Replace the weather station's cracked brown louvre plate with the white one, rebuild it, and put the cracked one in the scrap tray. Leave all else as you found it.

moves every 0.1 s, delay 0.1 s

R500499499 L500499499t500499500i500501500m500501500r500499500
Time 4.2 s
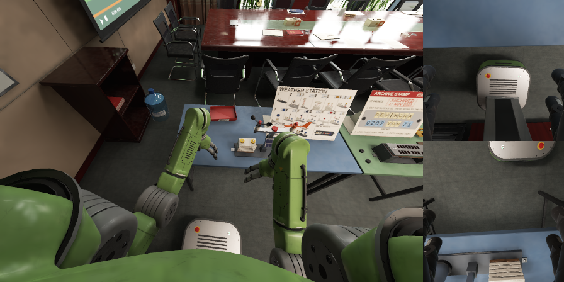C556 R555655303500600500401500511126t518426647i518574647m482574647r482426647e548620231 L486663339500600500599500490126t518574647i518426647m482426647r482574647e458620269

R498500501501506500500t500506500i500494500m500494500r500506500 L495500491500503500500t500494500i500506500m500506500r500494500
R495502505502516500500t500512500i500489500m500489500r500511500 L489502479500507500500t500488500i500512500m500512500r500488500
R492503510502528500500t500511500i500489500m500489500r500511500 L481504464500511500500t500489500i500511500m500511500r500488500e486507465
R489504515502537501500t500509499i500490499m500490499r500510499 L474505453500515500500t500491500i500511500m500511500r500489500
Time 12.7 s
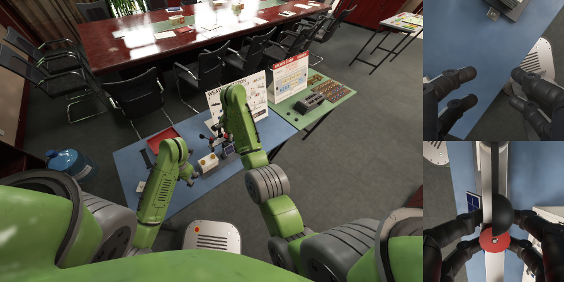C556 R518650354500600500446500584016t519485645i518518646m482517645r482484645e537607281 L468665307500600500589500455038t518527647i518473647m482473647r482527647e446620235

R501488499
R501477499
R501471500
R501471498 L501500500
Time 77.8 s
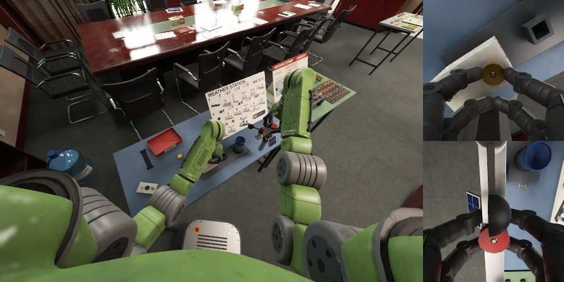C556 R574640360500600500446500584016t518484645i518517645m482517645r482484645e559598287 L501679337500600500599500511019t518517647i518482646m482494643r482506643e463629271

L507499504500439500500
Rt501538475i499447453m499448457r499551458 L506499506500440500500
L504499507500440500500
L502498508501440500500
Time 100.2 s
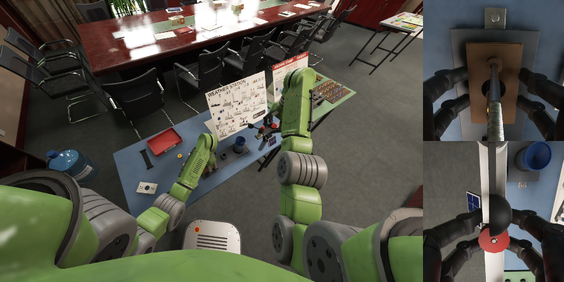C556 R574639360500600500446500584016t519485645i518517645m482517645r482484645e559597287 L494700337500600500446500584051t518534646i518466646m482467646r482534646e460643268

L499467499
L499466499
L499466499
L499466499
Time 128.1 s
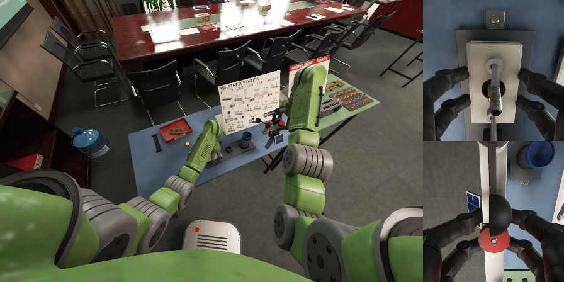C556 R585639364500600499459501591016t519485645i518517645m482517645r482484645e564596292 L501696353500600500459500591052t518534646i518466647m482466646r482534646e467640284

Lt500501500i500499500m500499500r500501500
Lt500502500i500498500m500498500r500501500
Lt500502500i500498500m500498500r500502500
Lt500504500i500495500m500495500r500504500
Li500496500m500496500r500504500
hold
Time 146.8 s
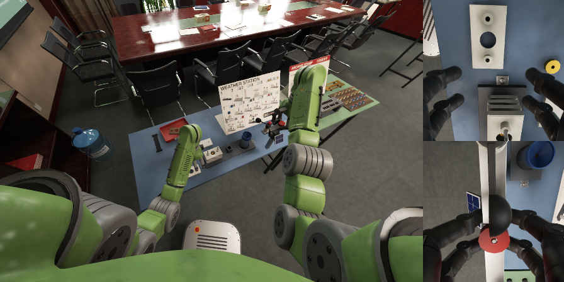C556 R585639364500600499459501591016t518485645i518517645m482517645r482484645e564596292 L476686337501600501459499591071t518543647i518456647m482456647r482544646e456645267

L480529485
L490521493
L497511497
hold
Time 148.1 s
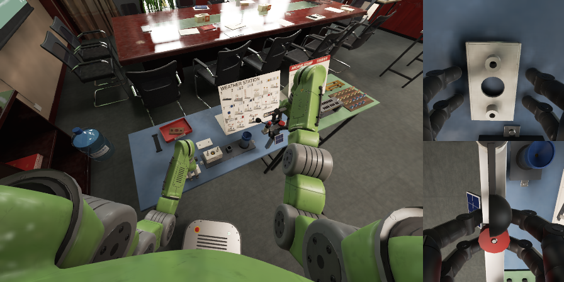C556 R585639364500600499459501591016t518485645i518517645m482517645r482484645e564596292 L469704331500600500460501592072t518543647i518456647m482456647r482544646e452650256

Lt500497500i500503500m500503500r500497501
Lt500492500i500508500m500508500r500491501
Lt500488500i500512500m500512500r500488500
Lt500490500i500512500m500512500r500488500
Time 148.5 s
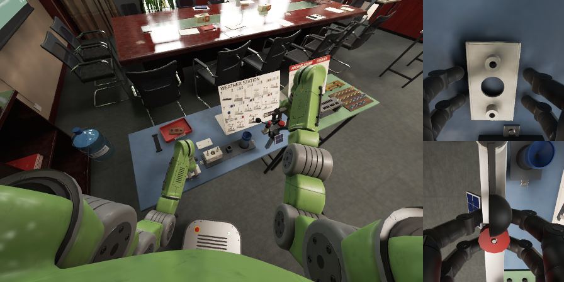C556 R585639364500600499459501591016t518485645i518517645m482517645r482484645e564596292 L469704332500600500460500592062t518538647i518460647m482460647r482541647e452650257

Li500505500m500505500r500495500
Lt500498500i500501500m500501500
Lt500492498i500510498m500510498r500490498
Lt500485496i500520496m500520496r500481496
Lt500481494i500526493m500526493r500475493
Lt500482495r500477494
hold
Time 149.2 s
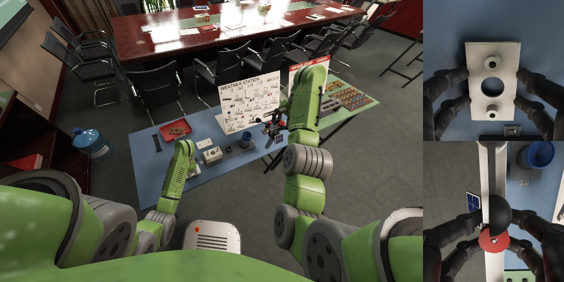C556 R585639364500600499459501591016t518485645i518517645m482517645r482484645e564596292 L469704331500600500460500592052t519532647i518465647m482465647r482533646e452650256

hold
L499490499
L499477500
L502461502501499501500
L506451504
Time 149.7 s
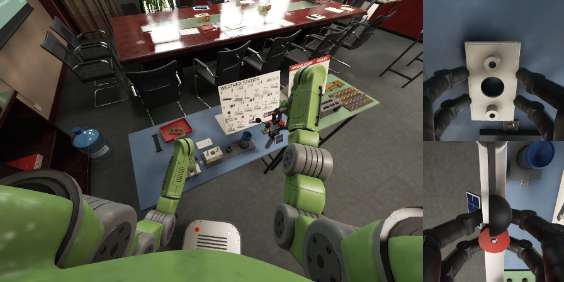C556 R585639364500600499459501591016t518485645i518517645m482517645r482484645e564596292 L469702331500600500460500592051t519532646i518465646m482466646r482533646e452649257

L514447509
L522449514
L531457521
L537466526
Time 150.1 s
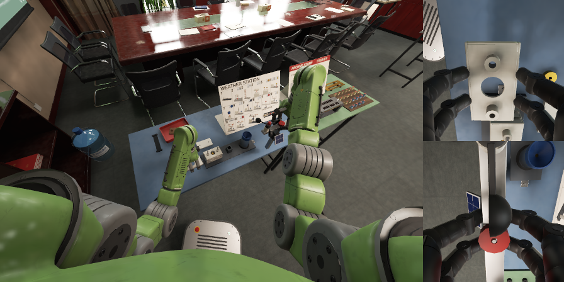C556 R585639364500600499459501591016t518485645i518517645m482517645r482484645e564596292 L474680335499600501459499591051t519532646i518465646m482466646r482533646e455643265

L542476530
L544485531
L540496527
L531504521
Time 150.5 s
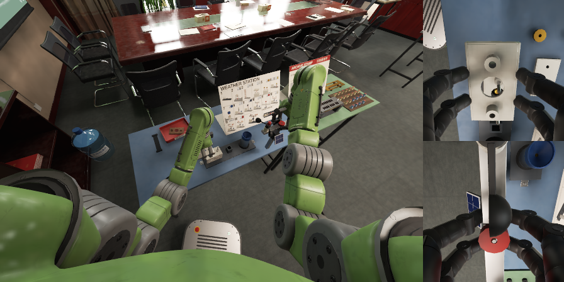C556 R585639364500600499459501591016t518485645i518517645m482517645r482484645e564596292 L491669347499600500459500591051t519532646i518465646m482466646r482533646e464634281

Rt501538474i499447454m499448458r499551456 L519510512
L508512505
L501508500
hold
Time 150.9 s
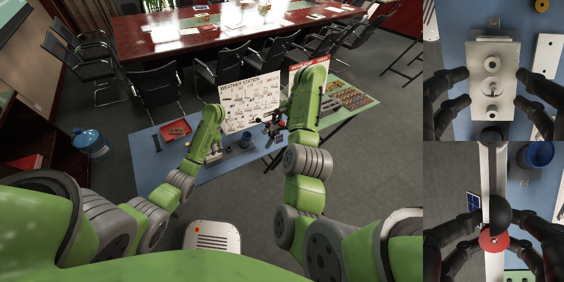C556 R584639364500600499459501591016t519485645i518517645m482517645r482484645e563596292 L501673354499600499459500591051t519532646i518465646m482466646r482533646e469635287

hold
hold
L499502499500500499500
L499505500500501499500
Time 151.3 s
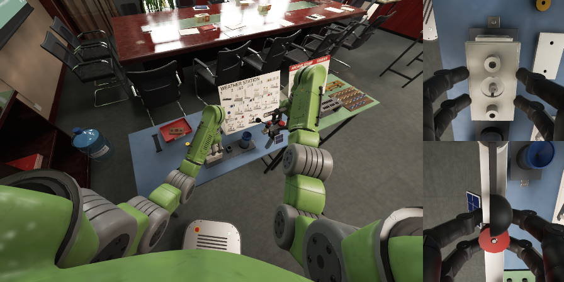C556 R585639364500600499459501591016t519485645i518517645m482517645r482484645e564596292 L501674354499600500459500591051t519532646i518465646m482466646r482533646e469635288

L499507500
L499507499
L499507498
L499507498
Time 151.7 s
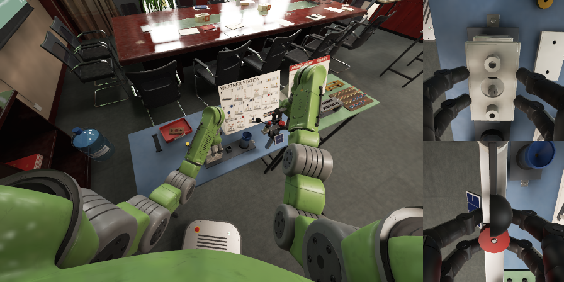C556 R585639364500600499459501591016t519485645i518517645m482517645r482484645e564596292 L501677354500600500460500592051t519532646i518465646m482466646r482533646e469637287

L499504499
L499501499
hold
hold
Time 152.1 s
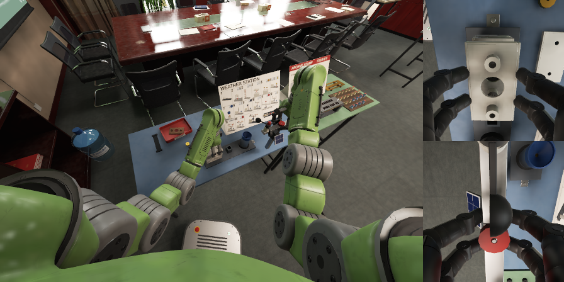C556 R585639364500600499459501591016t519485645i518517645m482517645r482484645e564596292 L501679354500600500460500592051t519532646i518465646m482466646r482533646e468637287

L499508499
L499516499
L499516498
L499511499t500487497i500520495m500520495r500483496
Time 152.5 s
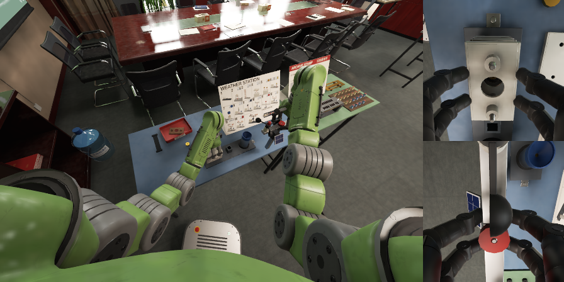C556 R585639364500600499459501591016t519485645i518517645m482517645r482484645e564596292 L501683354500600500460500592051t519532646i518465646m482466646r482533646e468638286

L499505499t500496499i500507499m500507499r500494499
Lt500501500i500499500m500499500r500501500
Lt500501500i500499500m500499500r500501500
Lt500501500i500498500m500498500r500501500
Lt500502500i500498500m500498500r500502500
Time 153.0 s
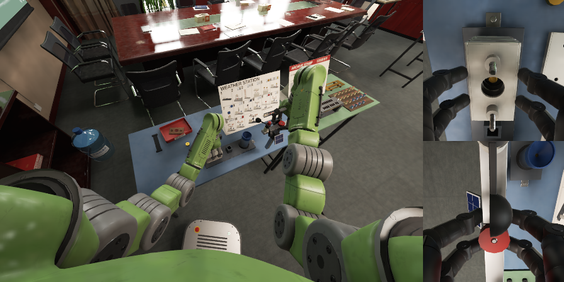C556 R585639364500600499459501591016t519485645i518517645m482517645r482484645e564596292 L501685354500600500460500592055t519534647i518463646m482464647r482535646e468639286

Lt500506500i500495500m500495500r500505500
hold
Li500498500m500498500
Lt500501500i500501500
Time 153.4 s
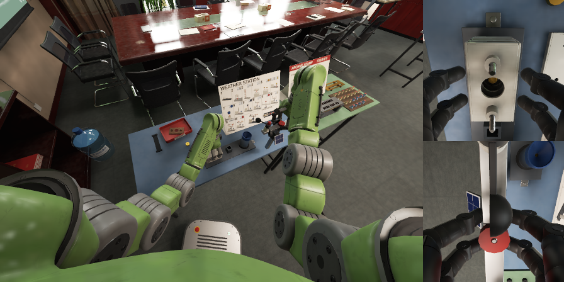C556 R585639364500600499459501591016t519485645i518517645m482517645r482484645e564596292 L501686354500600500460500592064t519539647i518459646m482460647r482539646e468639286

hold
hold
L499486499t500504500i500496500m500497500r500504500
L498474500i500496500
L497471504m500497500
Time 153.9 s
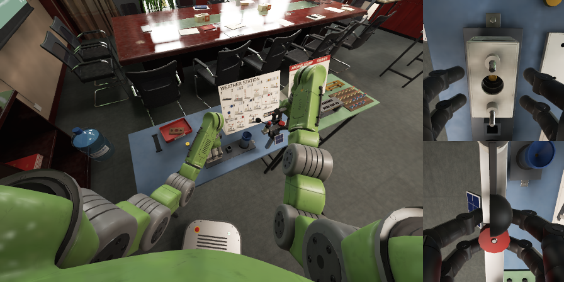C556 R585639364500600499459501591016t519485645i518517645m482517645r482484645e564596292 L501682354500600500460500592068t519542647i518458647m482458647r482541646e468639286

L494475509
L488478521
L482482533
L477495540500501500500
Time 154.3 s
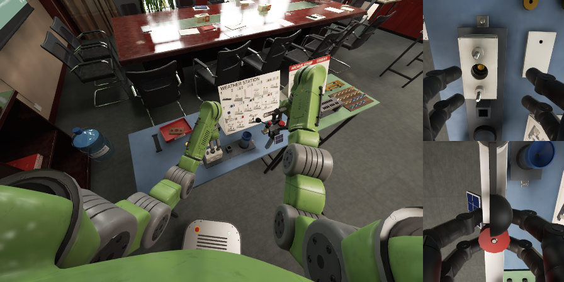C556 R585639364500600499459501591016t519485645i518517645m482517645r482484645e564596292 L497672361500600500460500592072t519544647i518456646m482457647r482543646e469634291

L476511541
L479529535
L483541526501500500500
L489549516
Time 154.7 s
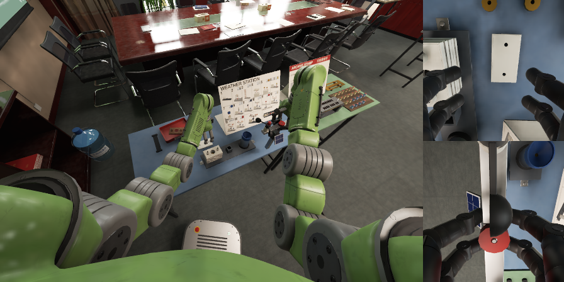C556 R585639364500600499459501591016t519485645i518517645m482517645r482484645e564596291 L489679377500600499461501592072t519544647i518456646m482456647r482543646e467628303

L494548508
L497538502
L498524500
L499511499
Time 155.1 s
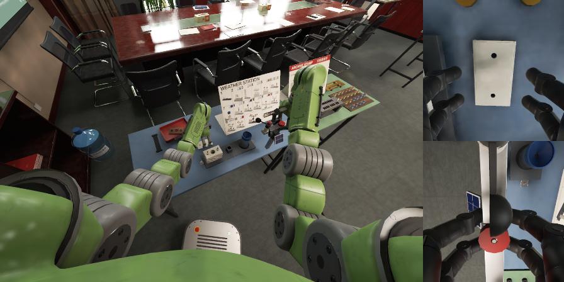C556 R585639364500600499459501591016t519485645i518517645m482517645r482484645e564596291 L487697381500600499461501592072t519544647i518456646m482456647r482543646e466627307

hold
L500500498
hold
L500501498
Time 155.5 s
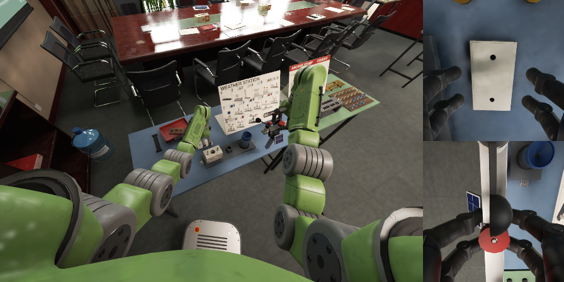C556 R585639364500600499459501591016t519485645i518517645m482517645r482484645e564596292 L487699381500600500461500592072t519544647i518456646m482456647r482543646e466628306

L500507498500501500500
L500512498
L500512498
L499509498501500499500
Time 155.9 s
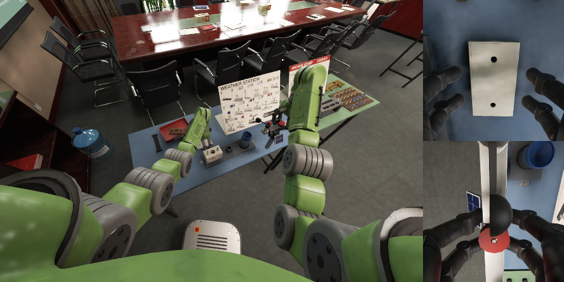C556 R585639364500600499459501591016t519485645i518517645m482517645r482484645e564596292 L487703381500600499462500592072t519544647i518456646m482456647r482543646e466627307

L499505498
hold
L499501498t500494500i500506500m500506500r500494500
Lt500489500i500511500m500511500r500488500
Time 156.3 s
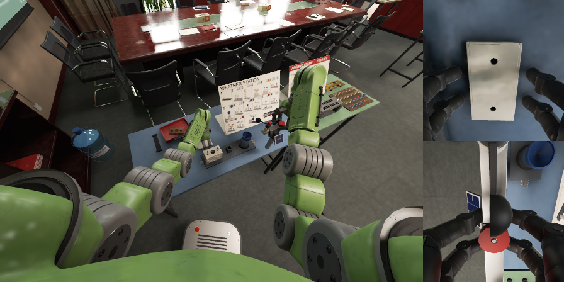C556 R585639364500600499459501591016t519485645i518517645m482517645r482484645e564596292 L487704381501600500462500592072t519544647i518456646m482456646r482543646e466627307

Lt500488500i500512500m500512500r500488500
Lt500499500i500502500m500502500r500498500
Lt500495499i500508499m500508499r500492499
Lt500489497i500517497m500518497r500483497
Lt500483496i500525495m500525494r500475494
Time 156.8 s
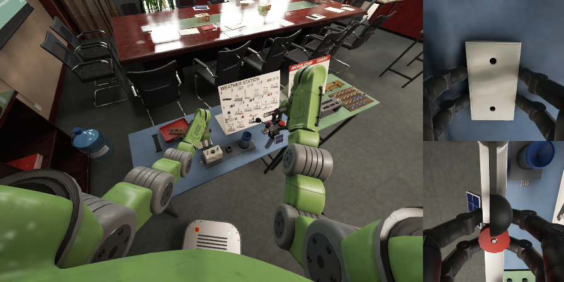C556 R585639364500600499459501591016t519485645i518517645m482517645r482484645e564596292 L487704381501600500462500592054t519534646i518464646m482464646r482534646e466627307

Lr500477494
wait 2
L498490498
L499478496500500501500
L502462492500499501500
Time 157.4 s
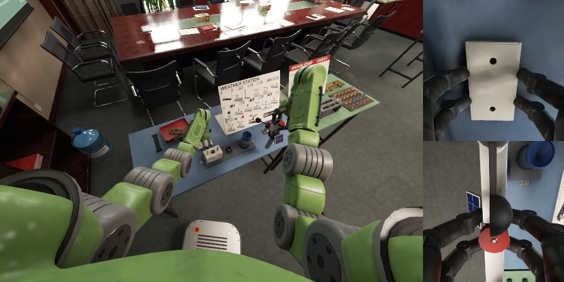C556 R585639364500600499459501591016t519485645i518517645m482517645r482484645e564596292 L487703380501600500462500592051t519533646i518465646m482466646r482533646e466628307

L507453484
L511449477500499500500
L515451471
L517457466499499500500
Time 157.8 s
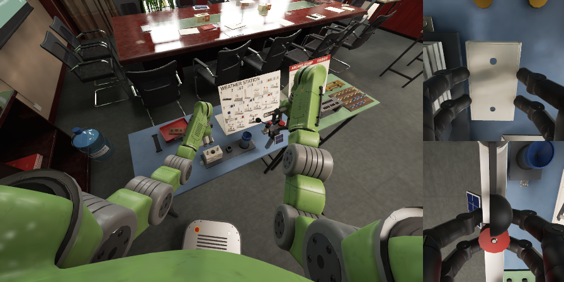C556 R585639364500600499459501591016t519485645i518517645m482517645r482484645e564596291 L490686375500600501461499592051t519533646i518465646m482466646r482533646e467631300

L519465463
L518481463
Rt499538475 L516495466499499500500
L512505474
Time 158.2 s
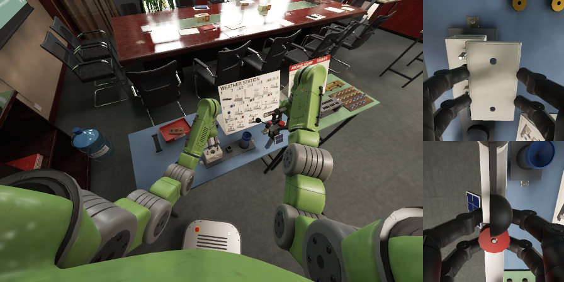C556 R585639364500600499459501591016t519485645i518517645m482517645r482484645e564596292 L497672361500600501460499591051t519533646i518465646m482466646r482533646e468634292

L507508483
L503505492
L500501497499500500500
L499499499499500500500
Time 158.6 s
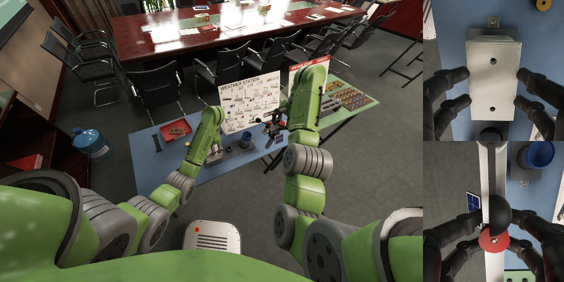C556 R585639364500600499459501591016t518485645i518517645m482517645r482484645e564596292 L501674354500600501459499591051t519533646i518465646m482466646r482533646e469636287

hold
L499500498
L500502499
L501506499
